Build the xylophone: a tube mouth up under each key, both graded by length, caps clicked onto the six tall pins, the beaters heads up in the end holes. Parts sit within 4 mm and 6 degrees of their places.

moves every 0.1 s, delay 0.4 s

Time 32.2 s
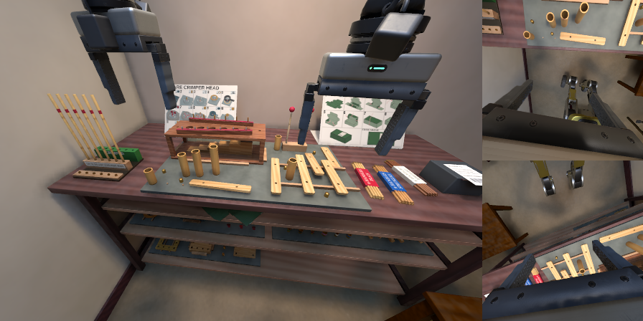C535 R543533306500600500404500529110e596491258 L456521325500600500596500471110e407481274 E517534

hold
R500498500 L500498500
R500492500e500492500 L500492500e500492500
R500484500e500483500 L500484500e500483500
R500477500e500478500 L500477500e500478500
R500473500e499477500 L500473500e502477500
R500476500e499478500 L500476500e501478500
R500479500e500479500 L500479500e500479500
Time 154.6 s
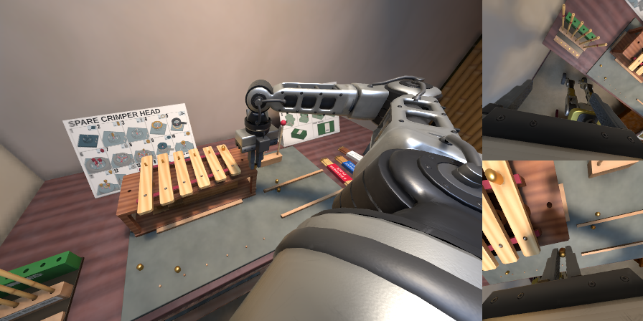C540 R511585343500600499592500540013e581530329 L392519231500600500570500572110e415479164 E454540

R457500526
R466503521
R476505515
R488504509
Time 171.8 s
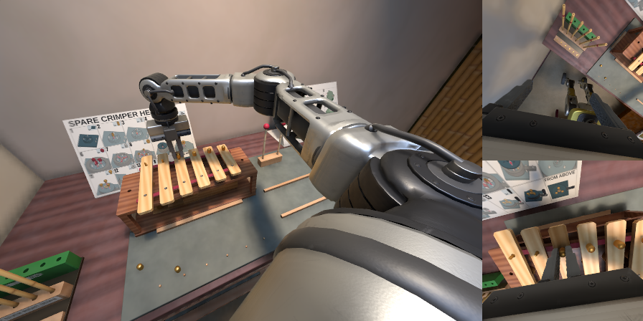C540 R449585354500600500592500540013e520528340 L392519231500600500570500572110e415479164 E454540

hold
hold
R501501500500500500511
hold
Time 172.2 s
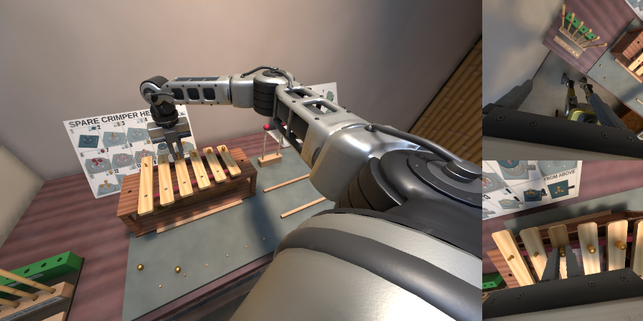C540 R449586354500600500592500540013e520528340 L392519231500600500570500572110e415479164 E454540

hold
hold
R500493499
R500480497500499500500
R502476484500496500500
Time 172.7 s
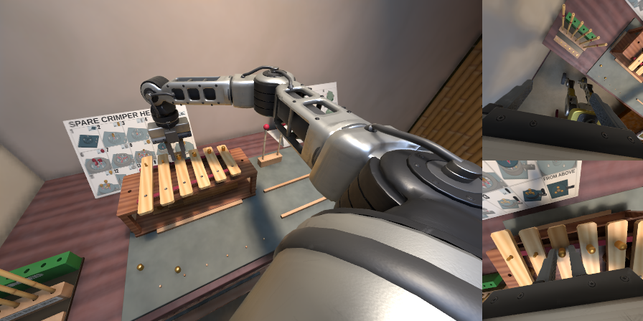C540 R449586354500600500592500540024e520528340 L392519231500600500570500572110e415479164 E454540

R505484465500491500500
R507493452500487499512
R507498448500485500500
R507501447500484500500
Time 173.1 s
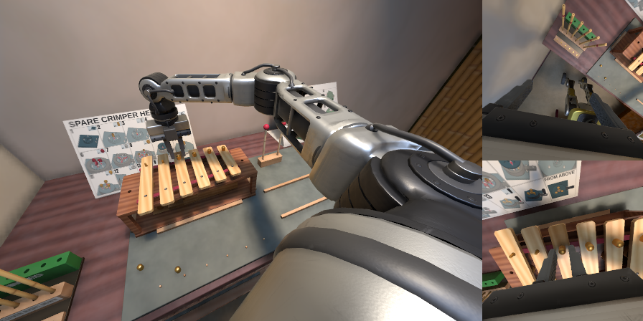C540 R449583353500600500591500541024e520527339 L392519231500600500570500572110e415479164 E454540

R508503448499483500500e499496499
R507505449499482500500
R507507451500482499500
R506510453500481500500
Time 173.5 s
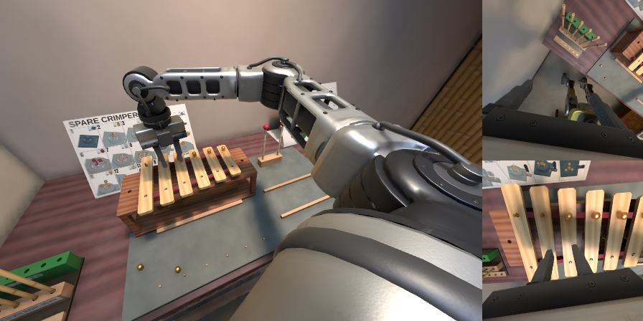C540 R452578335500600501583500556036e524524340 L392519231500600500570500572110e415479164 E454540

R506514455499481500500
R507519457499482499500
R506526459499482500500
R505533463500482500500
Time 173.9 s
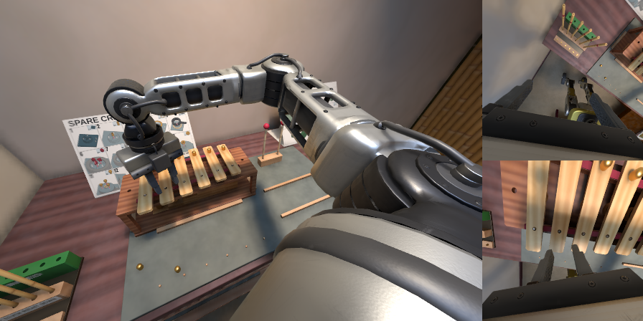C540 R455579316500600501568500573036e522523340 L392519231500600500570500572110e415478164 E454540

R504541469500483500500
R503546477500484500500
R502550485499485500500
R502546491499489500500e492523494
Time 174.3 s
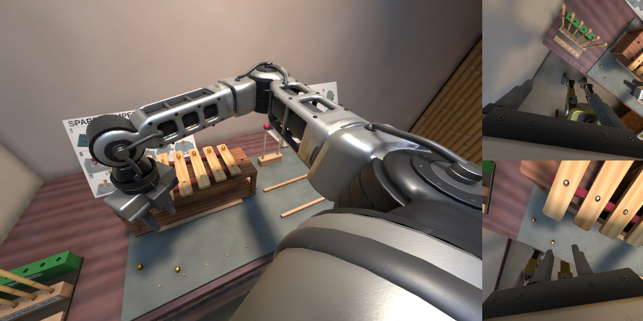C540 R457586297500600501545499589036e515527338 L392519231500600500570500572110e415479164 E454540

R501536496500493500500e495516496
R500523499500496500500
hold
hold
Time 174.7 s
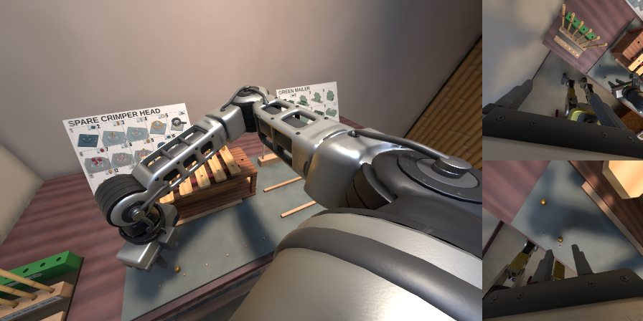C540 R459607284500600500519500598036e508537335 L392519231500600500570500572110e415479164 E454540

R500499501500500501500
hold
hold
R500508500
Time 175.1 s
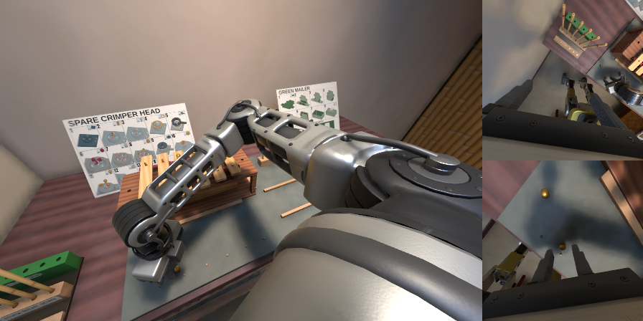C540 R460618283501600500511500599036e506542333 L392519231500600500570500572110e415479164 E454540

R501515500
R501517499
R500513500
R500507500
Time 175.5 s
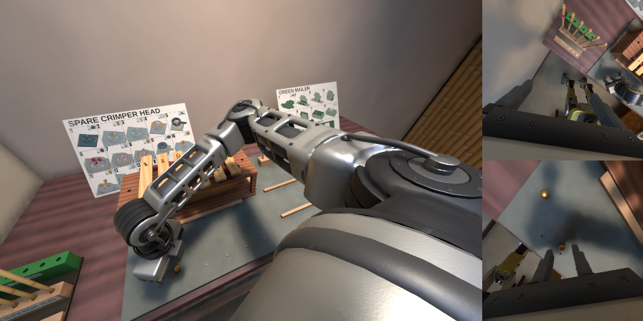C540 R459618283500600500511500599036e506542334 L392519231500600500570500572110e415479164 E454540

hold
hold
R500500500500500500464
hold
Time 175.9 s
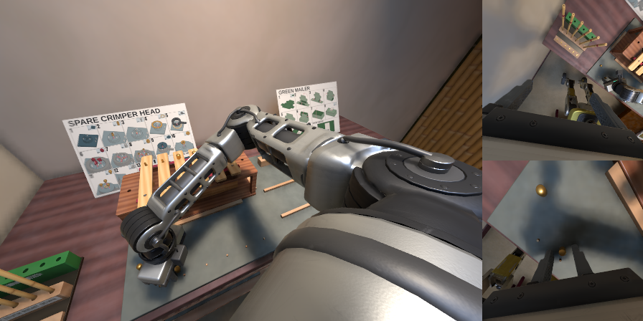C540 R460624283500600500511500599036e506546333 L392519231500600500570500572110e415479164 E454540

hold
hold
hold
hold
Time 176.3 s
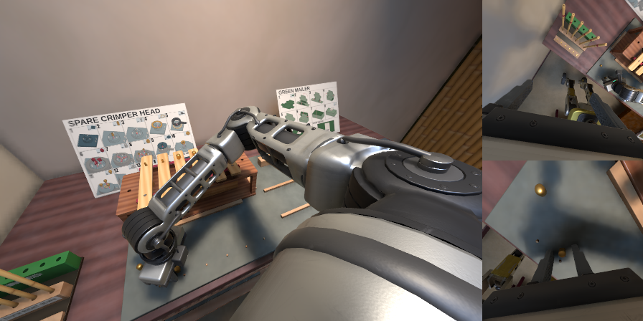C540 R460625283500600500511500599031e506546333 L392519231500600500570500572110e415479164 E454540

R500489500
R500477500500502500500
R500463501500506500500
R500452502500510500500
R498447506500513499500e506470506
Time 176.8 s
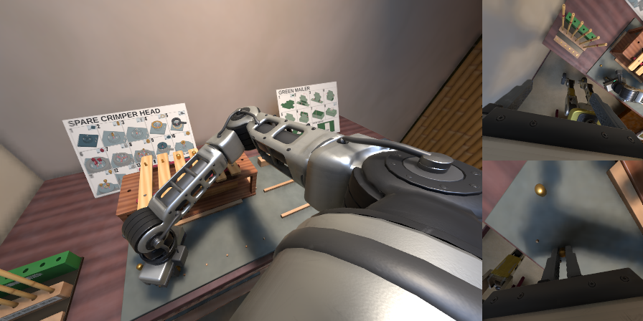C540 R460624283500600500511500599013e506546333 L392519231500600500570500572110e415479164 E454540

R495449513500515499500e506470505
R492454521500517500500
R490460529500518500500
R488468536500519500500
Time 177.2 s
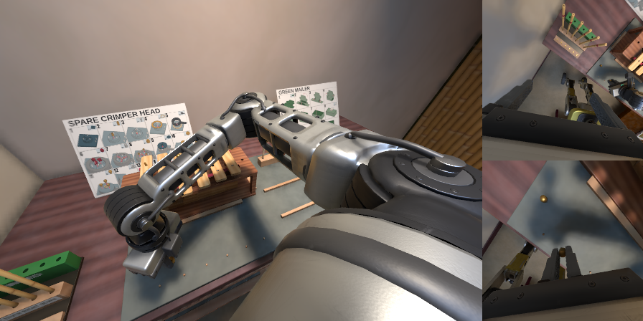C540 R460607283499600500522500598013e508539335 L392519231500600500570500572110e415479164 E454540

R486476540500519499500
R485484543500518500500
R484489545501518500500
R484493547501519500500
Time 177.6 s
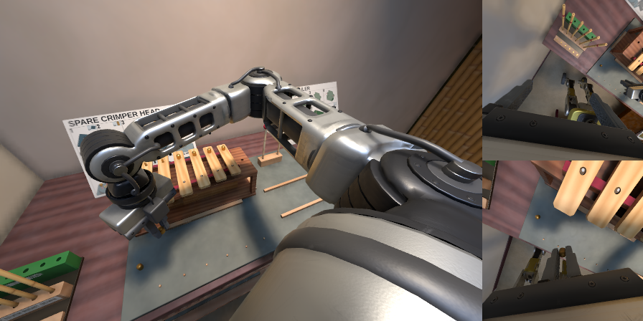C540 R457589292500600500543500590013e513528337 L392519231500600500570500572110e415479164 E454540

R484495548501518500500
R483498549500518500500
R483500550500517500500
R483500551501515500500
